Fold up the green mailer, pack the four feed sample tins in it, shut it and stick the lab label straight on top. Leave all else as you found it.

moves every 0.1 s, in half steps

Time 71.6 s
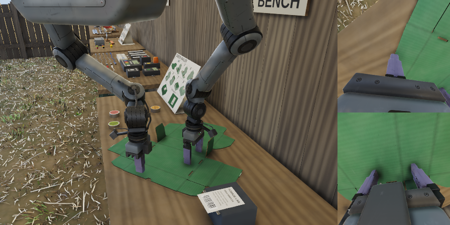C524 R515654477500600500552500585094e543526439 L464647444501600500540500592000e403546483

L496518489500516500500
L493532480500528500500
L494524485500520500500
hold
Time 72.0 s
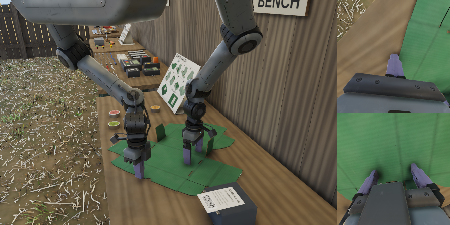C524 R515654477500600500552500585094e543526439 L463651441501600500551500586000e406547483

hold
hold
L499516502
L499530502
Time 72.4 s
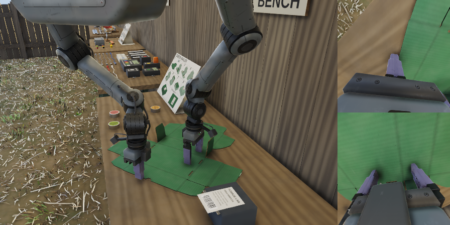C524 R515654477500600500552500585094e543526439 L463652441501600500552500586000e407547482

L500522503499502502500
L504506505
L508502513
L511502518
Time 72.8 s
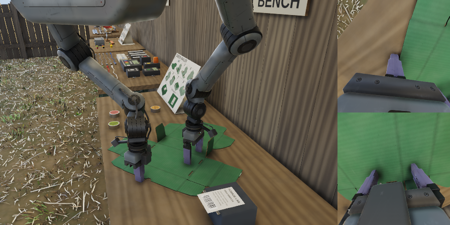C524 R515654477500600500552500585094e543526439 L464655441499600499553501585000e408547482

L509500517
L504496511
L506486512
L508476513
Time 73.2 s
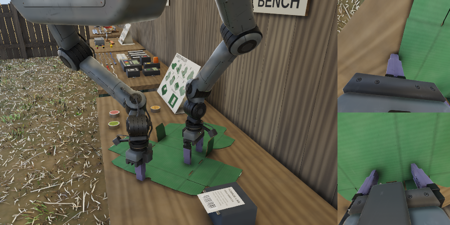C524 R516654477500600500552500585094e543526439 L464654443499600499553502585000e408547482

R500518497 L511468516
L513462520
L518456526e503486520
L525454534
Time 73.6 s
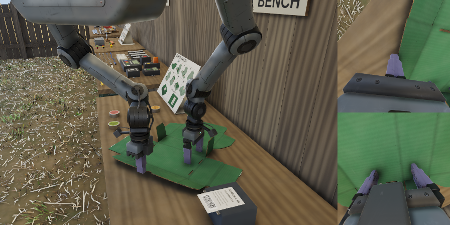C524 R516654477500600500553500585094e543526439 L465646445499600498553502585000e407545485

L531458546
L537464553
L543476565505498496500
L547494574
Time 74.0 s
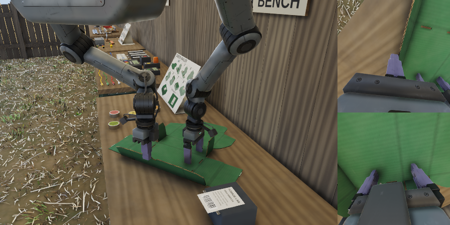C524 R516654477500600500552500585094e543526439 L471638454499600499552502585000e409542489

L539512567
L532522554
L525532547
L516532535
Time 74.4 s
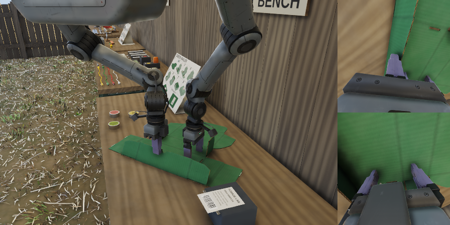C524 R516654477500600500552500585094e543526439 L479642467500600500552500585000e415540490

L485502504
L454468475e461494515
L432456464
L428458463500500500540
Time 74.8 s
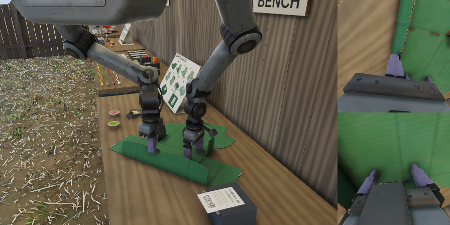C524 R516654477500600500552500585094e543526439 L474639465500600500552500585000e408539492

L428482453500500500540
L428510443502500501540
L426522442503500500540
L424522455503500500540
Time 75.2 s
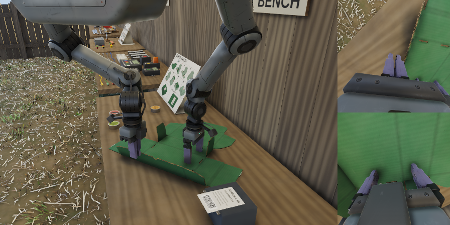C524 R516654477500600500552500585094e543526439 L457638453501600501552499585016e395540491

L421522485501500498540e444484510
L419520517501500498500e439468524
L420520542e438462526
L428524546501500498500e444462520
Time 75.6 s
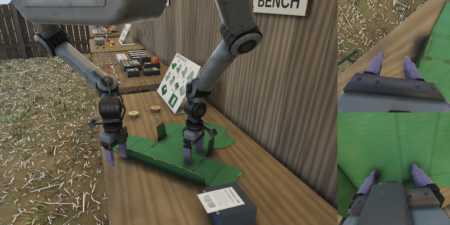C524 R516654477500600500552500585094e543526439 L440642455501600503552497585056e383535494

L444526548e461470515
L460526540501500498500
L482516524
L492504507
